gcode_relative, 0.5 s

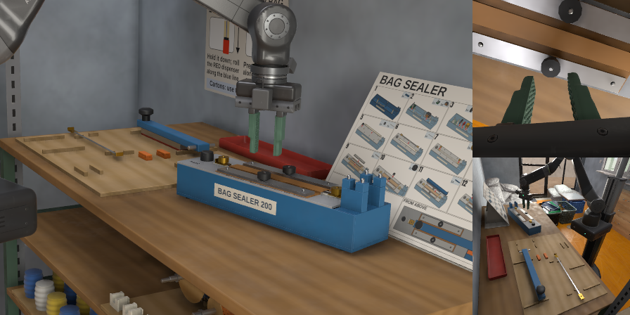R 477 -398 142, 0 0 -100, 35 -94 0, 35. Base. Camera -607 -1275 461, 73 64 -24, 67 -75 4

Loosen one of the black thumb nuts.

G91 G1 X0.2 Y0.7 Z-22.0
